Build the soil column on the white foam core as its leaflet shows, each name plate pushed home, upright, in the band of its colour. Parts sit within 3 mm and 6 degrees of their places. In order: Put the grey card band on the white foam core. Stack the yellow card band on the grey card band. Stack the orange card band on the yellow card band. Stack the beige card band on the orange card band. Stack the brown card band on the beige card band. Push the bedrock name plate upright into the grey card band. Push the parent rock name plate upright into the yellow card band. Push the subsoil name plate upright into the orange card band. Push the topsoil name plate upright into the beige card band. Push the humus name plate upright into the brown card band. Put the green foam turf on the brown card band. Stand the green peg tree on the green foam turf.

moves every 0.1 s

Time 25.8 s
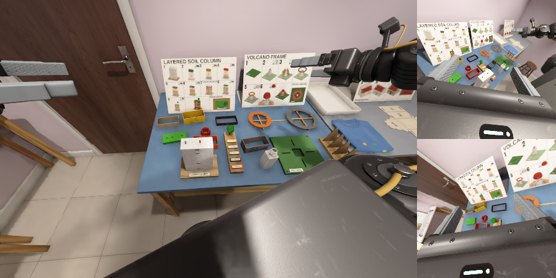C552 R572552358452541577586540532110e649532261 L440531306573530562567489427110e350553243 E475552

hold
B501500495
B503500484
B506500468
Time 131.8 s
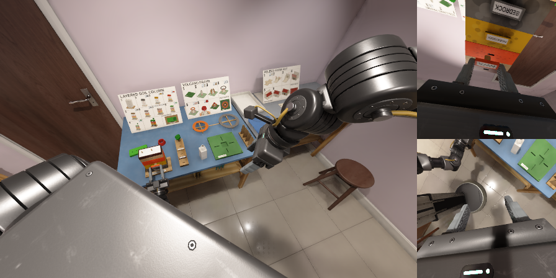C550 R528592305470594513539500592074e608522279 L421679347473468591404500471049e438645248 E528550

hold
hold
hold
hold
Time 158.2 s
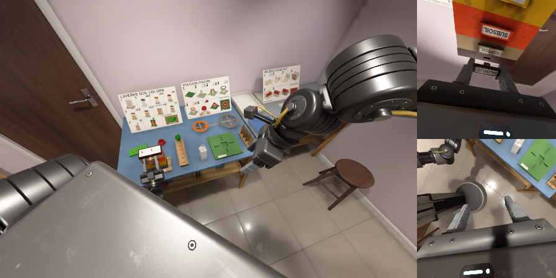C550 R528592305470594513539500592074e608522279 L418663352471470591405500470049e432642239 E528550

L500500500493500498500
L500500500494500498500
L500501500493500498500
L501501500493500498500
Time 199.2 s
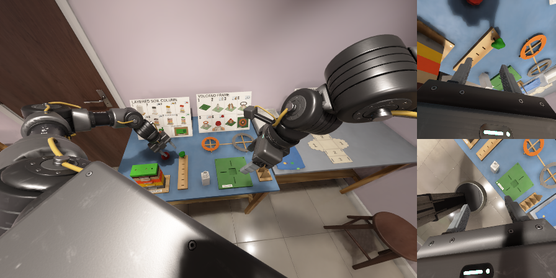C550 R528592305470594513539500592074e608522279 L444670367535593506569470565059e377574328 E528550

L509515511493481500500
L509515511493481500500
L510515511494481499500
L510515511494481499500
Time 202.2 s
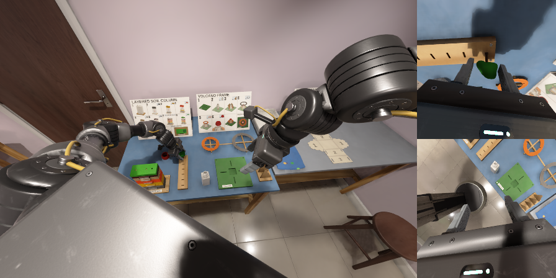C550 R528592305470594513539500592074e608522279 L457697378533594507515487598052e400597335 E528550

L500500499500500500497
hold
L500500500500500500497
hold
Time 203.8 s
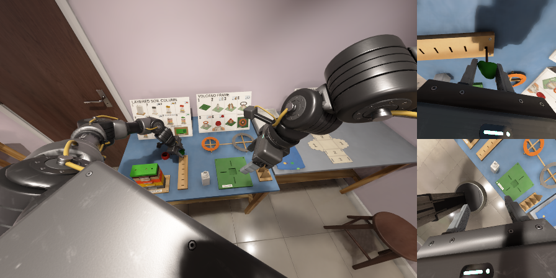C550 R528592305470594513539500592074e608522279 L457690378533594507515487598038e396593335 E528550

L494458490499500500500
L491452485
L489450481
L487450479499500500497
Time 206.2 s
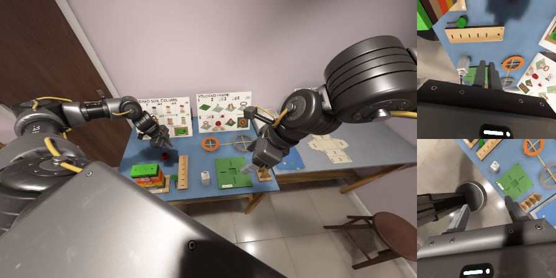C550 R528592305470594513539500592074e608522279 L448655363533594506515489598014e376570327 E528550

L500499500500500500540
L500500500500500500529
hold
hold
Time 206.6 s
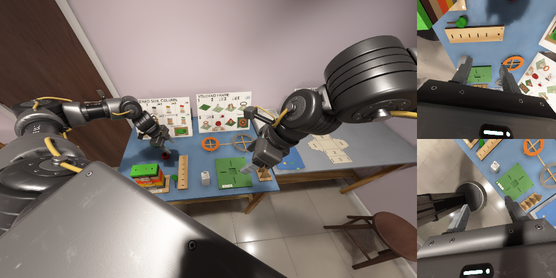C550 R528592305470594513539500592074e608522279 L448655363533594506515489598058e376570327 E528550

hold
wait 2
L501503495500499505500
L502508491500499510500
L503513487500499514500
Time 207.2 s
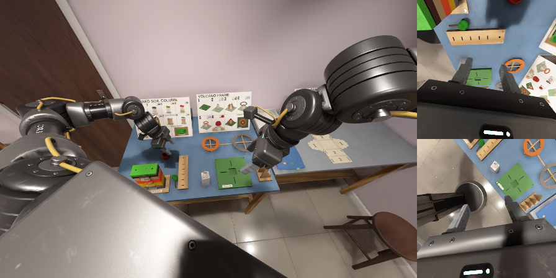C550 R528592305470594513539500592074e608522279 L448656361527596506515490598058e379572329 E528550

L504517484500498517500
L504521483500498519500e538518525
L503524483500498520500e544515528
L503527484501498520500e549513528
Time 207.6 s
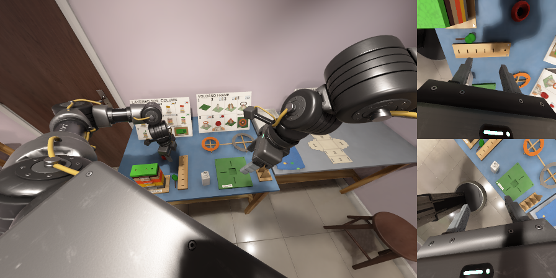C550 R528592305470594513539500592074e608522279 L449665354502600506514494599058e392579338 E528550

L503529483501499520500e555515526
L503533483500499520500e562512526
L503535483500498520500e568511523
L503538483500498520500e573514517
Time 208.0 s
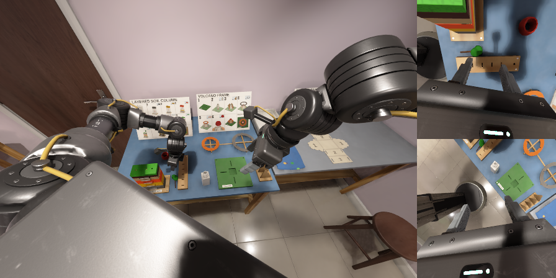C550 R528592305470594513539500592074e608522279 L450676348478597506514497599058e416584349 E528550

L503540483500498519500e575518509
L503537485501499516500e569518502
L502529489501499513500e557515497
L501516493e533509496
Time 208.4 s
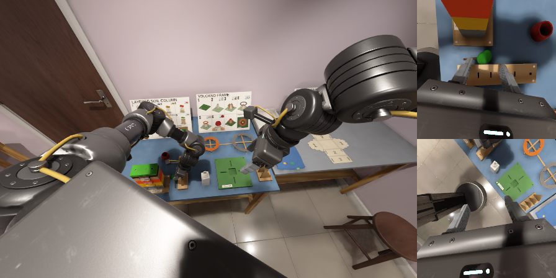C550 R528592305470594513539500592074e607522279 L451693342452588506512500599058e443591350 E528550

L500506497500500503500
hold
hold
hold
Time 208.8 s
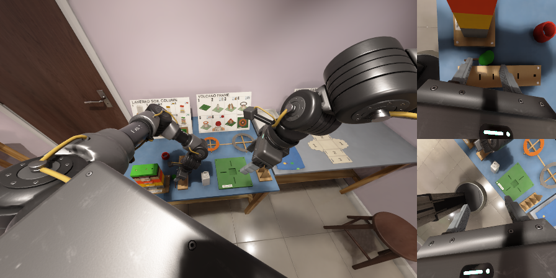C550 R528593305470594513539500592074e608522279 L451695341450586506512500599058e447592350 E528550

L494509501e498501500
L488519502e495505498
L486521502
L488519501500500499500
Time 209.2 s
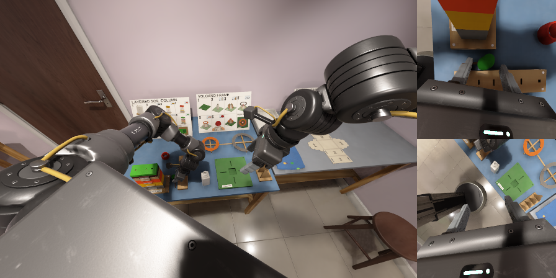C550 R528592305469594513539500592074e607522279 L448700342450586506511500599058e445594349 E528550

L490517501
L491515501
L495509501
L498503500
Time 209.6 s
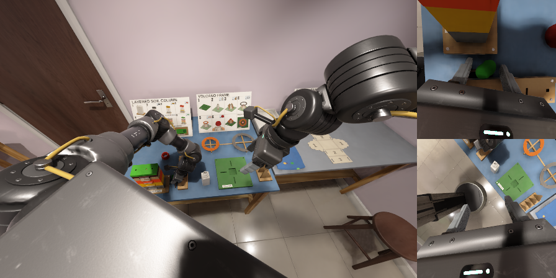C550 R528592305470594513539500592074e608522279 L444707342451587506512500599058e444598347 E528550

hold
hold
L500500500500500500497
L500500500500500500496
hold
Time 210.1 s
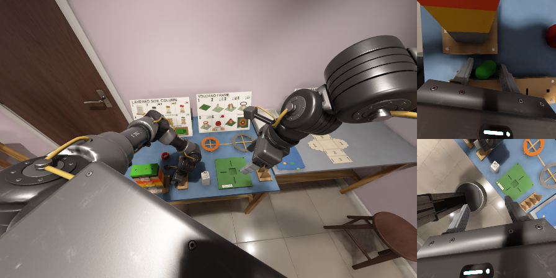C550 R528592305470594513539500592074e608522279 L444707342451587506512500599054e444598347 E528550

L500499500500500500497
hold
L500500500500500500497
hold
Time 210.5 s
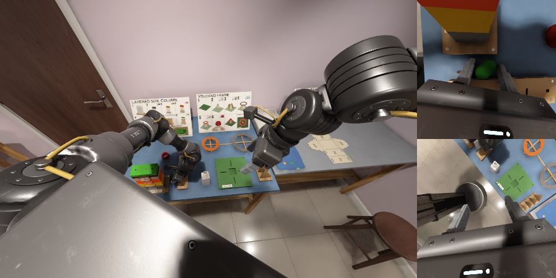C550 R528592305470594513539500592074e608522279 L444707342451587506512500599048e444597347 E528550

L500500499500500500497
hold
L500500500500500500497
hold
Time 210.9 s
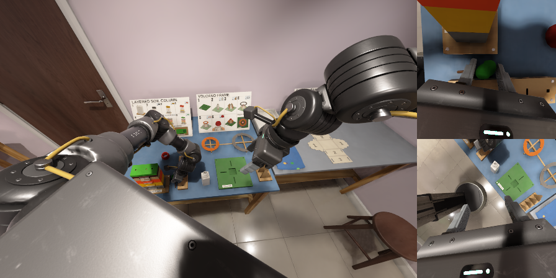C550 R528592305470594513539500592074e608522279 L444707342451587506512500599042e444598347 E528550

L500500500500500500497
hold
L500499500500500500497
hold
hold
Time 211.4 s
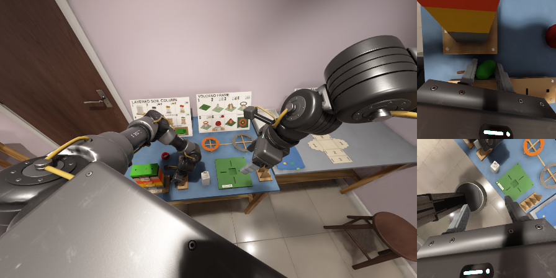C550 R528592305470594513539500592074e608522279 L444707342451587506512500599038e444597347 E528550

hold
hold
L500494500
L500486499500500500497
L501479500500499500496
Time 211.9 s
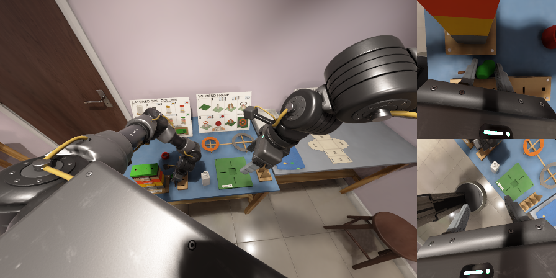C550 R528592305470594513539500592074e608522279 L444703342451587506511500599037e443596348 E528550

L499476500500498500508
L496473505500492500500
L491473511500487500500
L483482523499482501508
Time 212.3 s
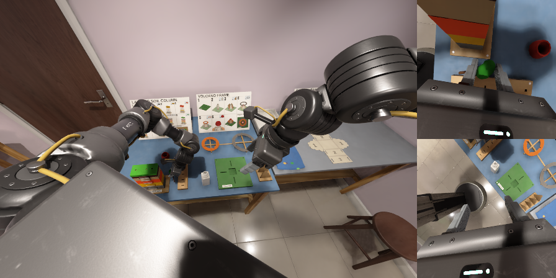C550 R528592305469594513539500592074e608522279 L442692345451587500499500600036e437589351 E528550

L476493533499480501500
L474502536500480500500e487494501
L476507534501482500500e494500499
L483515525501484500500e504509497
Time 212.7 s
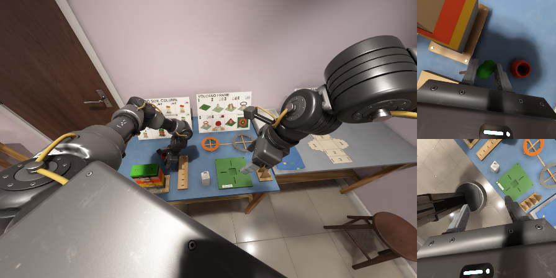C550 R528592305470594513539500592074e608522279 L432694359452587485471500596035e432586351 E528550

L490523515501487500500
L496525506501492500500
L499523502500496500508
L500519500500498500500
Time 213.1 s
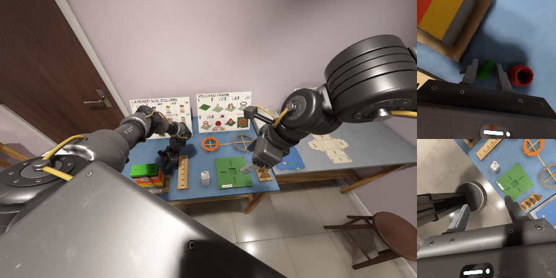C550 R528592305470594513539500592074e608522279 L430703362454587480461500592035e437594349 E528550

L500514500
L500507499
hold
L500500500
hold
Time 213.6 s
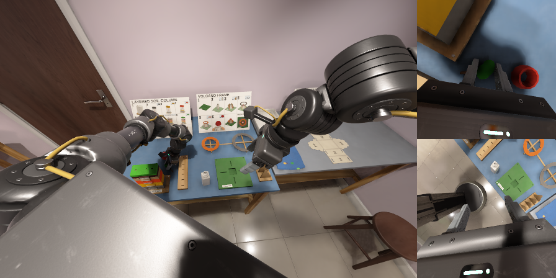C550 R528592305470594513539500592074e608522279 L430706362454587480460500592034e440597347 E528550

hold
hold
L500500500500500500508
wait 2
L500500500500500500510
L500500500500500500504
L500500500500500500504
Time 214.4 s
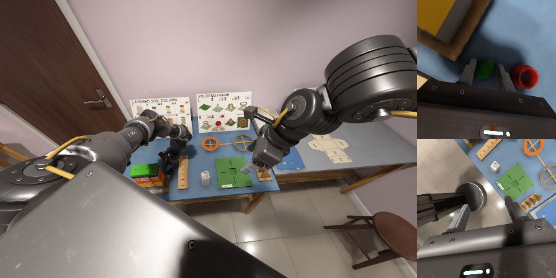C550 R528592305470594513539500592074e608522279 L430706362454587480460500592042e440597347 E528550

hold
L500499500500500500504
hold
L500500500500500500505
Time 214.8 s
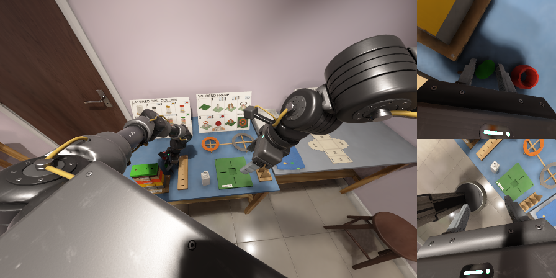C550 R528592305470594513539500592074e608522279 L430706362454587480460500592043e440597347 E528550

hold
L500500499500500500510
hold
hold
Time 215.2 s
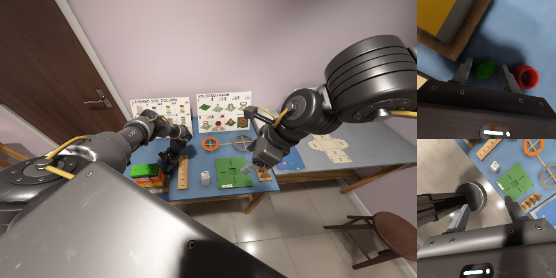C550 R528592305470594513539500592074e608522279 L430706362454587480460500592058e440597347 E528550

hold
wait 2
L505490502
L510481504
L512474505
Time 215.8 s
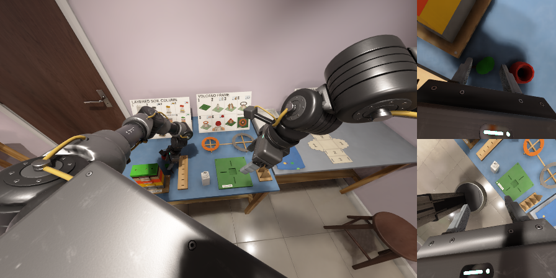C550 R528592305470594513539500592074e608522279 L432701363454587480460500592058e440594348 E528550

L511470504
L507459503
L503449501500500500500e482458514
L500444500e483448514
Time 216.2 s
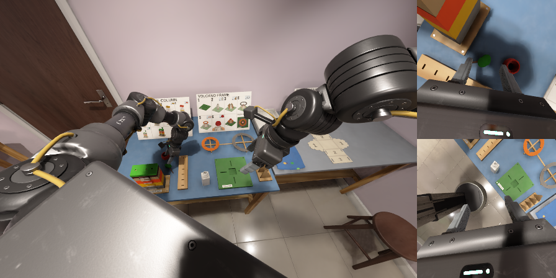C550 R528592305470594513539500592074e608522279 L435683364454587481461500592058e434582353 E528550

L499441499e489443513
L499441499e490445509
L500442499e491447505
L500450499e496454504
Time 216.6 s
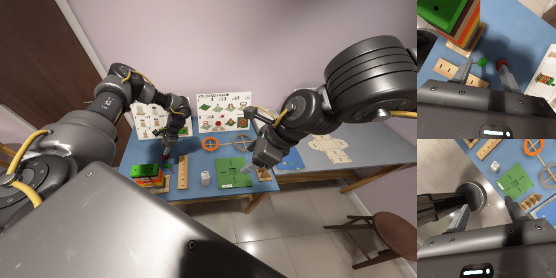C550 R528593305470594513539500592074e608522279 L435660364455587481461499592058e429559357 E528550

Re500500500 L499460500e499462501
L499476500e501477500
hold
hold
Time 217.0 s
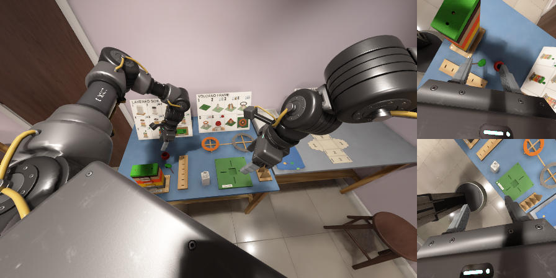C550 R528592305470594513539500592074e608522279 L435651364454587481460500592058e429549358 E528550

hold
hold
hold
L501501499500501499500
L505505498498503497500
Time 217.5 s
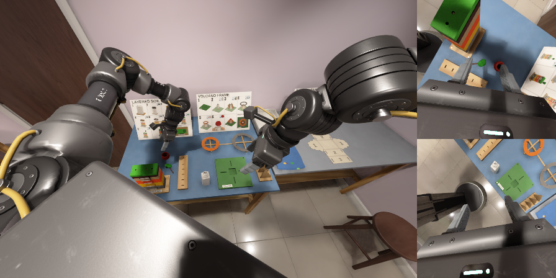C550 R528592305470594513539500592074e608522279 L435652364454587481461500592058e429549357 E528550

L509511496496505495500e498510500
L514516495495508492500e494517500
L517521493494512490500e491521497
L520524492493514487500e489527497
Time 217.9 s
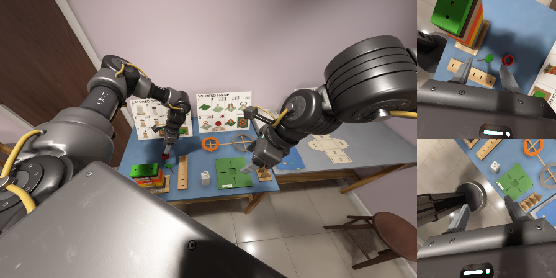C550 R528593305470594513539500592074e608522279 L440658362461590479472510596058e427555357 E528550

L523527491492516485500e488530495
L523528491492518483500e485532493
L522528492493519482500e483533491
L519528494495519481500e479535488
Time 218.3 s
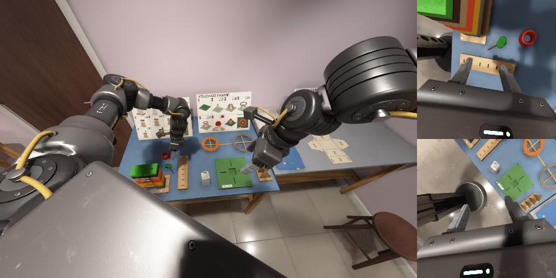C550 R528593305470594513539500592074e608522279 L449669358477594476500525597058e422568355 E528550

L514527497497519481500e476535485
L507524500499519482500e474533483
L501522503501519483500e472532480
L493520506503518485500e471529478
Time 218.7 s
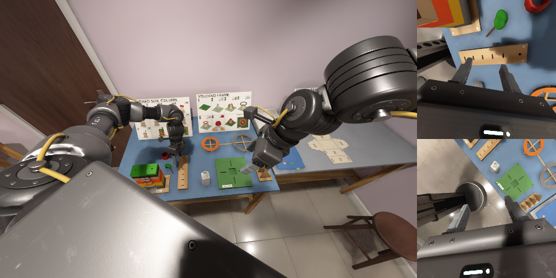C550 R528593305470594513539500592074e608522279 L453680358495597477533523592058e412582348 E528550

L485517509505517488500e471524477
L477516511507516491500e470521476
L471513513507515493500e471517476
L466510513507514495500e472513477
